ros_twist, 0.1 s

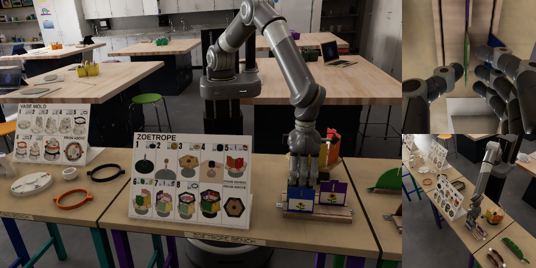R 673 228 123, 5 -1 -100, 98 -20 5, 15, tips 0 -20 176, 30 18 178, 0 18 178, -30 18 178. Base. Camera 1516 -49 673, -91 -5 -40, -2 100 -7

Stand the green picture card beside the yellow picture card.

twist: {linear: {x: 0.002, y: 0.002, z: -0.016}, angular: {x: 0.00, y: 0.00, z: 0.00}}
gripper: {position: 0.015}
thumb: {thumb_x: 0.000, thumb_y: 0.000, thumb_z: 0.000}
index: {index_x: 0.000, index_y: 0.000, index_z: 0.000}
middle: {middle_x: 0.000, middle_y: 0.000, middle_z: 0.000}
ring: {ring_x: 0.000, ring_y: 0.000, ring_z: 0.000}
cmd_vel: {linear: {x: 0.000, y: 0.000}, angular: {z: 0.00}}
